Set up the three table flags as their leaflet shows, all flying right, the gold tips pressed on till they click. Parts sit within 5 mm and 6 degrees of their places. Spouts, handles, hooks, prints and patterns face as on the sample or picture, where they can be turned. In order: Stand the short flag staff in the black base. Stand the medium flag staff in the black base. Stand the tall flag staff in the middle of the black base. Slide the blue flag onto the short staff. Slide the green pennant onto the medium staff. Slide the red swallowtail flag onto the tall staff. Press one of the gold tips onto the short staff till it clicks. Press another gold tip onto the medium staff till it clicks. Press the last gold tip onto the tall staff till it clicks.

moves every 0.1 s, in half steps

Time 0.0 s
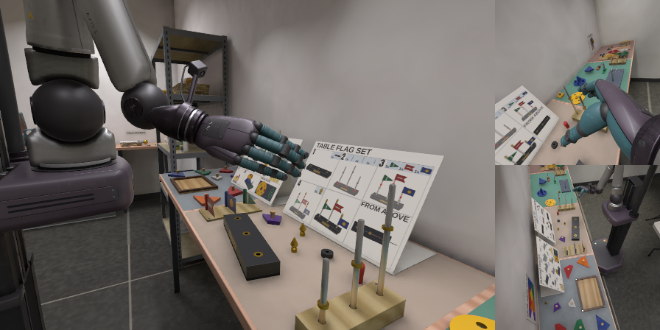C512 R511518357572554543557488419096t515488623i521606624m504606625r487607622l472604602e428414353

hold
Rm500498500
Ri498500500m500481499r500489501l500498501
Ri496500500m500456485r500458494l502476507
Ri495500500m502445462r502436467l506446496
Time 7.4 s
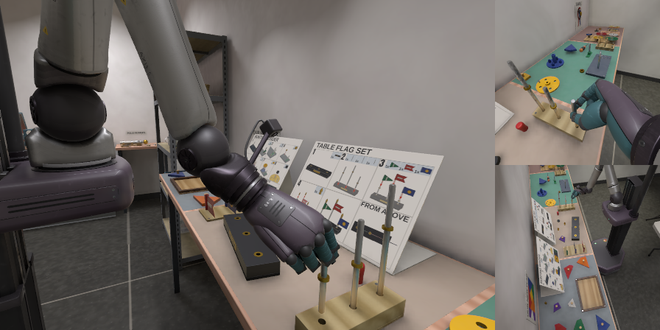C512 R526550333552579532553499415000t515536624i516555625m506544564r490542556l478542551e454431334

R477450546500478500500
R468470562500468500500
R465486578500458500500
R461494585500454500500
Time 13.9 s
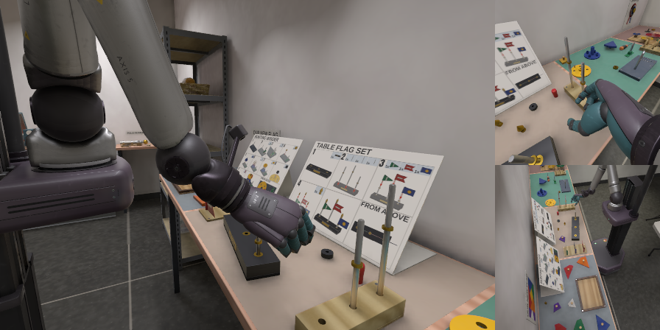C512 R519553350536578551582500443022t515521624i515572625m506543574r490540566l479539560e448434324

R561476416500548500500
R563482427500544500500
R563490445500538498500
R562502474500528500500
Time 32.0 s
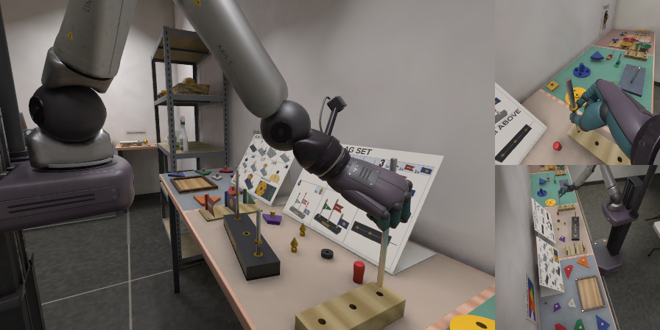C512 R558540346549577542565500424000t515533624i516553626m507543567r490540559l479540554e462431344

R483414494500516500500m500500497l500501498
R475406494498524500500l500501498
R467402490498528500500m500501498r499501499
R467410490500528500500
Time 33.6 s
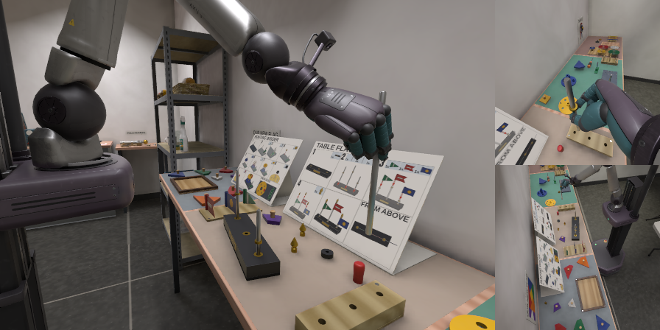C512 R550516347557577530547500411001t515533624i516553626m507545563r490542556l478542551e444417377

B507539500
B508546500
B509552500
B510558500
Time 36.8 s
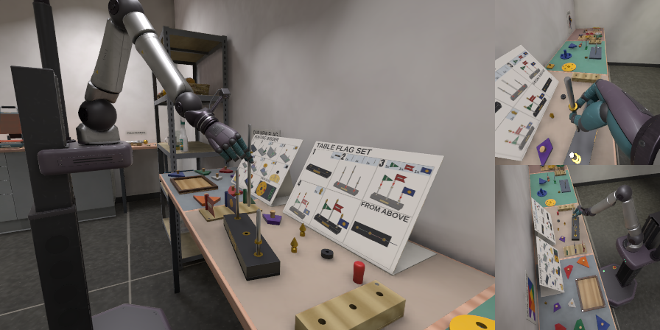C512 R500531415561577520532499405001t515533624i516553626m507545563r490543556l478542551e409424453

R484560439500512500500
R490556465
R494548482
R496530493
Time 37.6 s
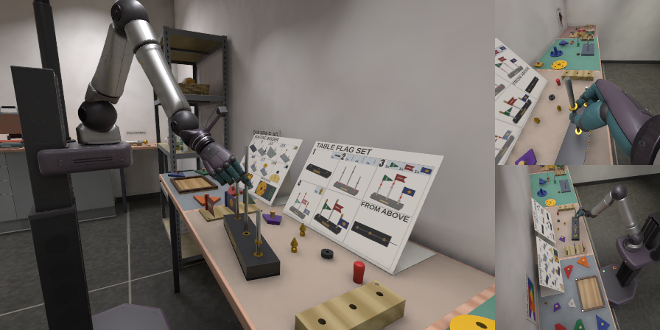C512 R498543407562577517527500404001t515533624i516553626m507545563r490543556l478542551e415431444

R498510500
R498512500
R498510500
R498508500
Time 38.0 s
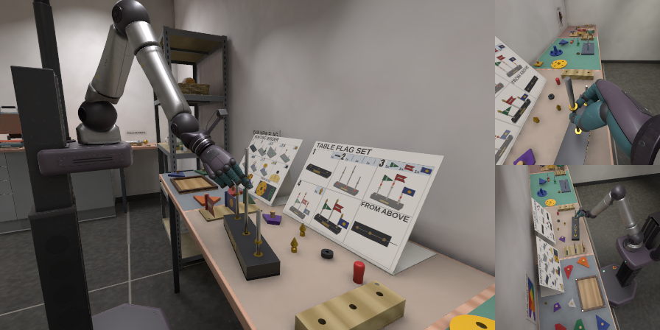C512 R498545406562577517527500404001t515533624i516553626m507545563r490543556l478542551e416432444

R498508500
hold
R498502501
hold
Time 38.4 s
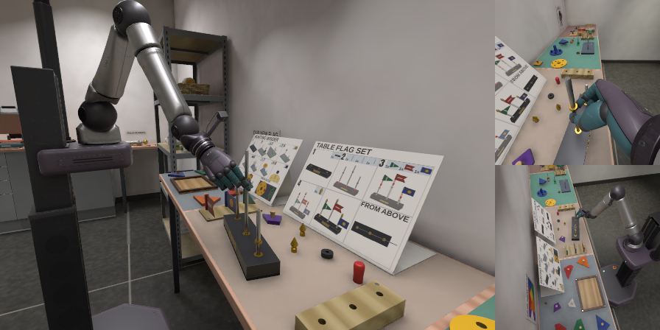C512 R498546406562577517527500404001t515533624i516553626m507545563r490543556l478542551e417433443

hold
R496510501
R496524501
R496532501500500498500
R498532501
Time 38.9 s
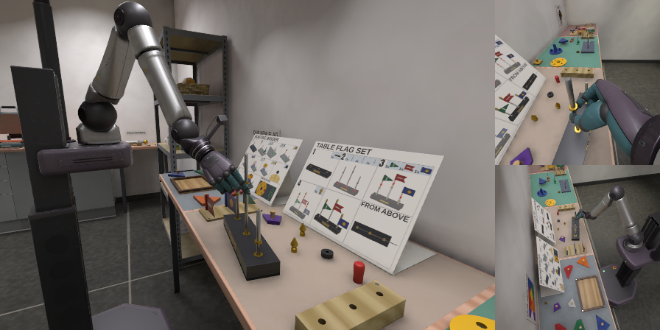C512 R498550407562577517527499404001t515533624i516553626m507545563r490543556l478542551e419435441

R498520501
R498510501
hold
hold
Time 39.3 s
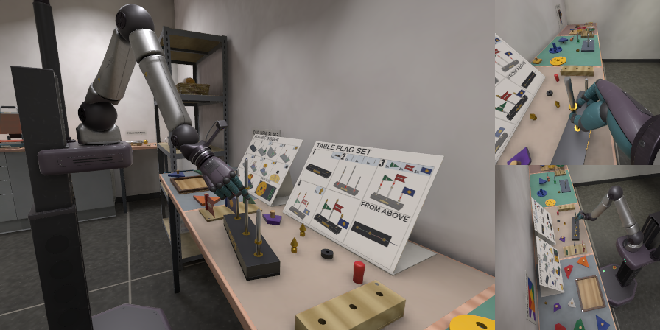C512 R498553407562576517527499404001t515533624i516553626m507545563r490543556l478542551e420437440

R498500501t501510497i502491496
Rt500503499i500497499
Rt500499500i500501500
Rt500497500i499503500
Rt500495500i499505500
Rt500484500i499520499m500499505r500498504l501498502
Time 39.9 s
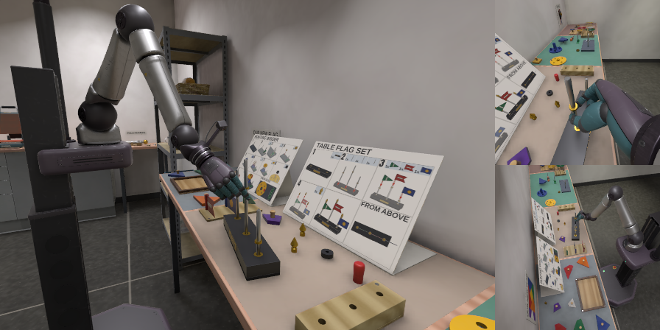C512 R498553407562576517527500404005t515530624i516556626m507545563r490543556l478542551e420437440

R488494497t500488500i499518499m500499504l501497503
R477488494t500495500i500512499m500499507r500498507l500498505
R465482492i500503500m499500506
R459480490m499500506r500500504l500500502
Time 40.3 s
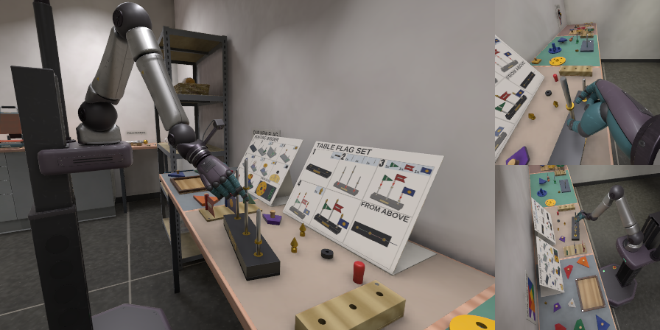C512 R495551406562576517527500404023t515520624i515573625m507544570r490540562l478539556e418435439

R461482491m500500504r500500502l501500502
R469486492m500500502r500500502
R481490495m500500501r500500502
Rm500500501r500500502l500500502
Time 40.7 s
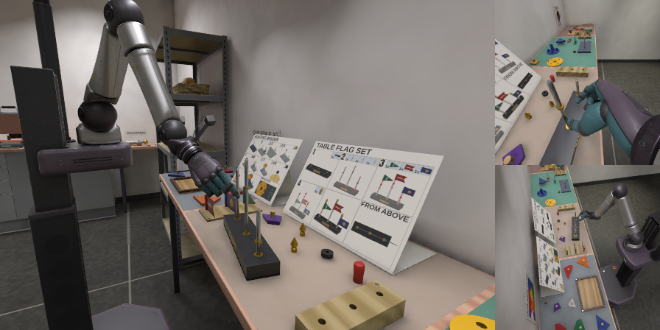C512 R490549404562576517527499404022t515521624i515573625m506544574r490540565l479539558e414433438

hold
hold
R497500505t500498500i500502500
R489500520498492501500
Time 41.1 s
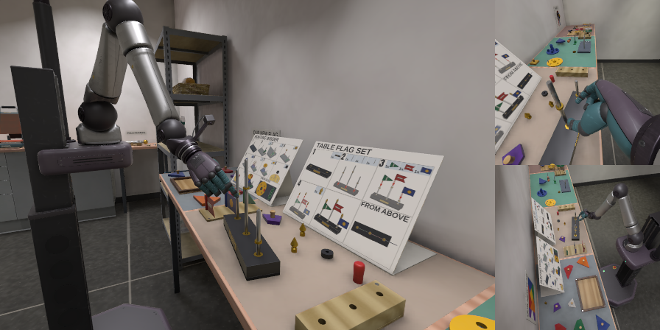C512 R489549404562576517527500404022t515521624i515573625m506544574r490540566l479539559e413432438

R478502540498484501500
R463504567497472503500
R452506589497462505500
R450508605495456505500
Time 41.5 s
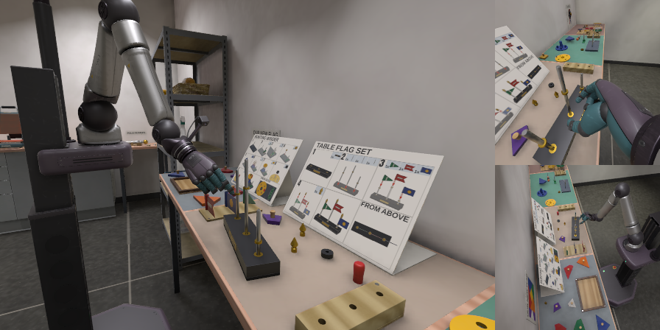C512 R485550414558578524540498408025t515520624i515575625m506544574r490540566l479539559e410431437

R454510612495454505500
R464514617495452505500
R474514617495452505500
R483516619495452505500
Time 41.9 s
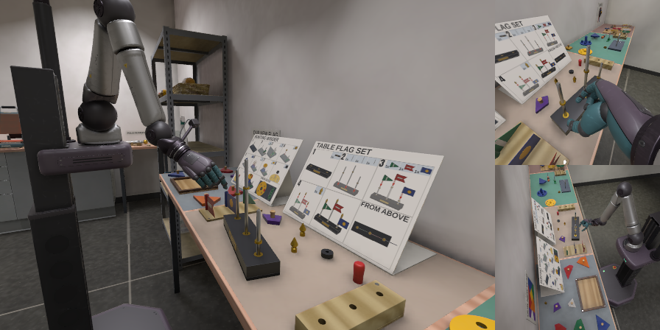C512 R478552434547581536563497423025t515520624i515575625m506544574r490540566l479539559e408429438

R493518622495452505500
R503520624494452507500
R509522626496452507500
R513522625496452507500
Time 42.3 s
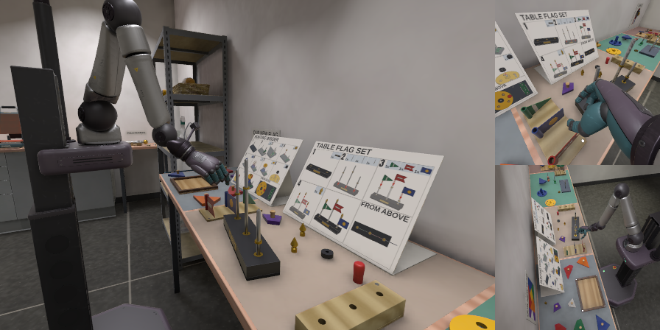C512 R477556456533584544583498444025t515520624i515575625m506544574r490540566l479539559e413431440

R514524623495454505500
R513532608495458505500
R509542591497466503500
R506548559498478501500
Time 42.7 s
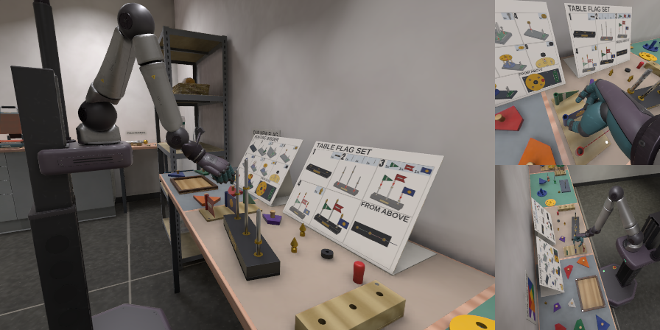C512 R480561475518586548594499467025t515520624i515575625m506544574r490540566l479539559e421435444

R503546532
R500532510500496500500
hold
hold
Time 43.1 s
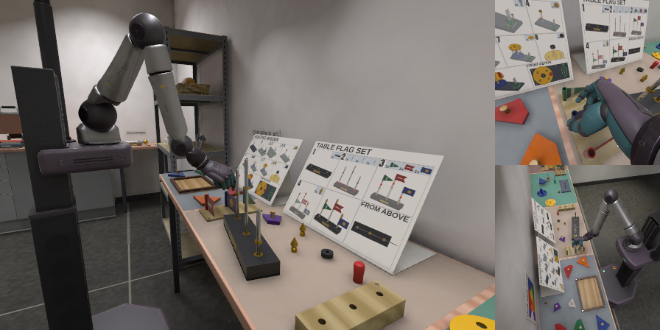C512 R480568479515586549596500471025t515520624i515575625m506544574r490540566l479539559e427441444

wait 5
R498498500
hold
hold
R500510500t500505500i500496500
R500522498
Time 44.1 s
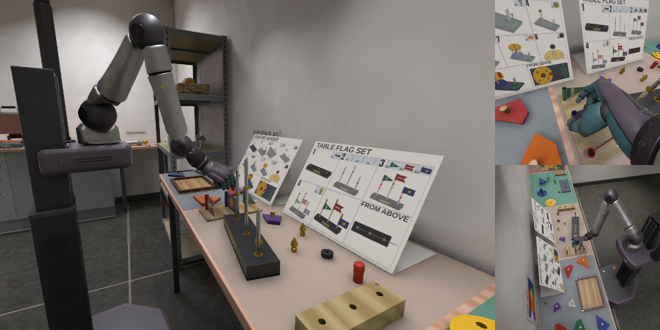C512 R480568479515586549596499471024t515520624i515574625m506544574r490540566l479539559e427441444

R499532498i500496500
R498532500500502502500t500503500i500496500
R498522500t500503500i500496500
Ri500496500
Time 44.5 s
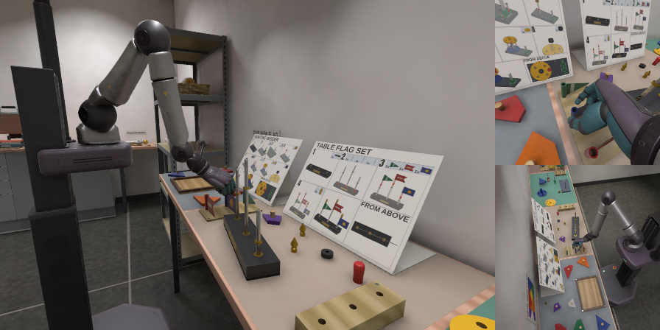C512 R480573479515586549596500471016t515525624i516569625m506544574r490540566l479539559e431445443

Rt500503500i500496500
Rt499503500i499496500
Rt500503500i500496500
Rt500503500i500496500
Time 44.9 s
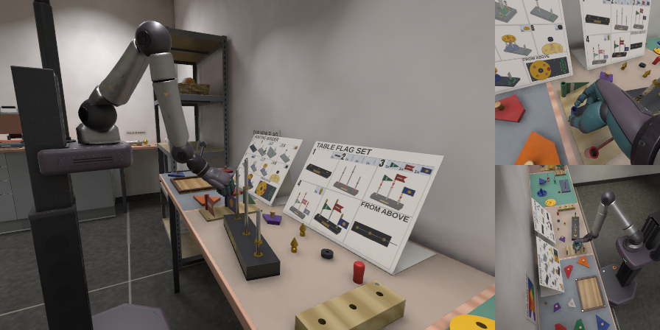C512 R480573479515586549596500470010t515529624i515564625m506544574r490540566l479539559e431446443

Rt500503500i500495500
Rt500503500i500496500
Rt500503500i501495500
Rt500504500i501495500
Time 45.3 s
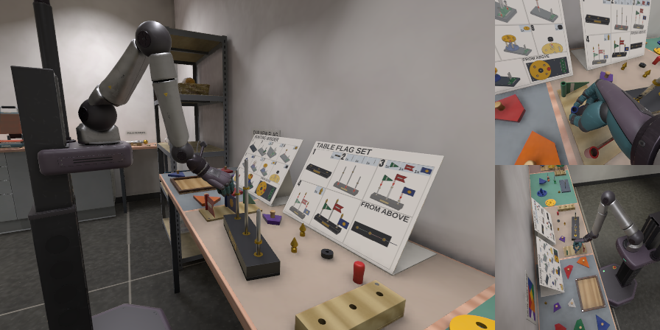C512 R480573479515586549596500470005t515531624i516560626m506544574r490540566l479539559e431446443

Rt500502499i500497499
Rt500506498i500494497m500500498r500500498l500500499
Rt501510497i502490496m500500497r500500497l501500497
Rt501511497
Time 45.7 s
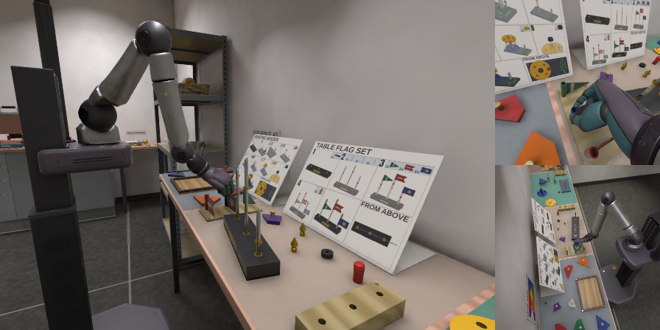C512 R480573479515586549596500470004t515532624i516558625m506544573r490540565l479539558e431446443

R498488500m500500497r500500497l501501497
R498468500i501490497m500500497r500500497l501501497
R498446500m500500497
R498426500m500500497r500500497l500500498
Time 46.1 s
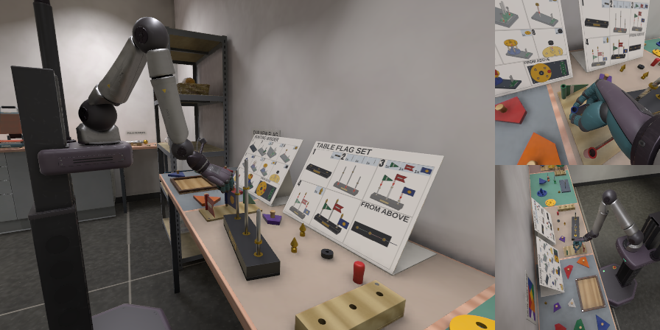C512 R480569479515586549596500470004t515533624i516558625m506544569r490540561l479540554e428442444

R497416497
R494414490m500500497r500501497l500500498
R489420470
R483432442500502500500m500500497r500501498l500501498
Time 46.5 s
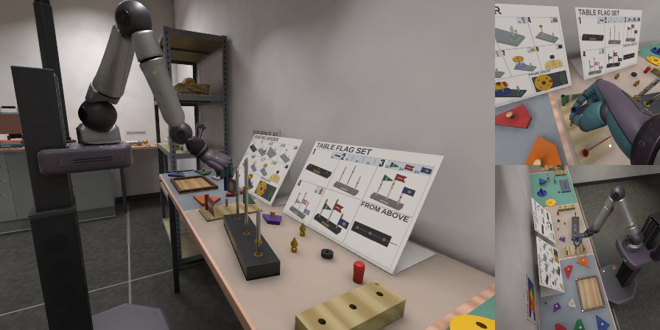C512 R480555477515586549596500470004t515533624i516558625m507544566r490541558l479540552e415431445

R476446412500504500500
R475460389500506498500m500501497r499501499
R479470376502508499500
R488476370502508500500
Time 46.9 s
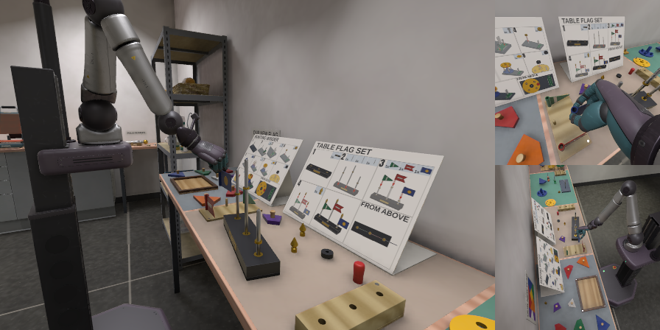C512 R476547461517586548595500467004t515533624i516558625m507545563r490542557l478541551e400427433

R497478376500508500500t502511497r500501499l500501500e407530401
R504480388500506500500e416536412
R507480401498506500500e441526445
R516482399498506500500e487500495
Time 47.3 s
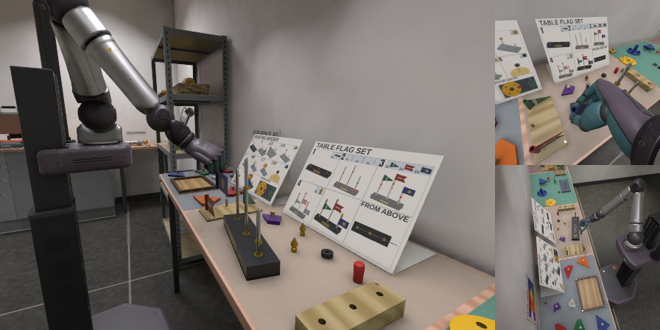C512 R476544441518586548593500464004t516533624i516558625m507545563r490543556l478542551e385432418

R522480392500508500500e531478540
R528476383500506500500e551476551
R532472378500506500500e549490535
R534472375500508500500e540506512
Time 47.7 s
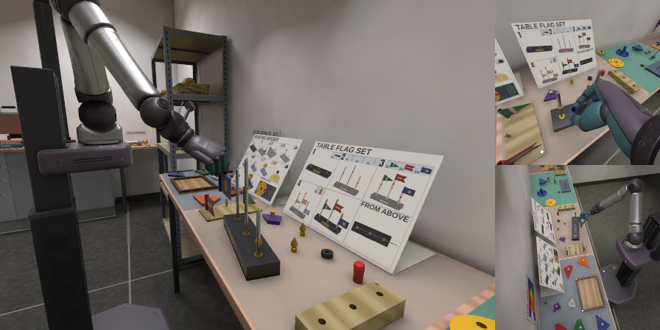C512 R481540421521586547592500460004t516533624i516558625m507545563r490543556l478542551e391430424

R538472376500508500500e537516499
R546472379500508500500e539524491
R554470386498508500500e545530486
R565468392498510500500e551536486
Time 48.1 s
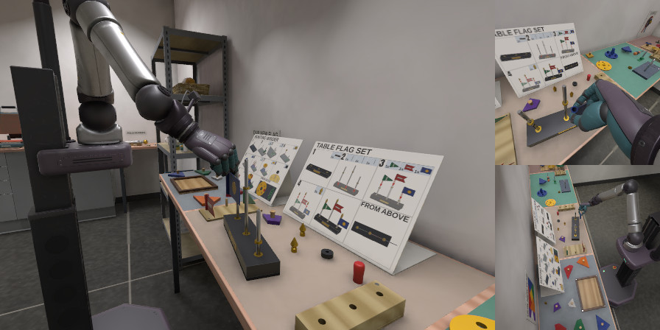C512 R488535399523586546590500456004t516533624i516558625m507545563r490543556l478542551e398433423

R576468399498508500500e557542485
R576476415500508500500e557548485
R569494434500506500500e552550482
R549514458
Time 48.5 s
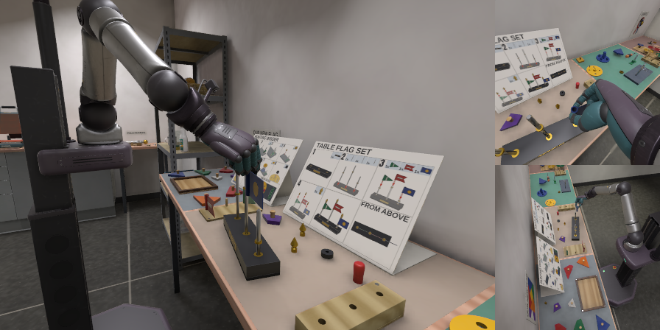C512 R501532383524586545588501452004t516533624i516558625m507545563r490543556l478542551e408441421

R528530476498504500500
R511530490
R502518499
hold
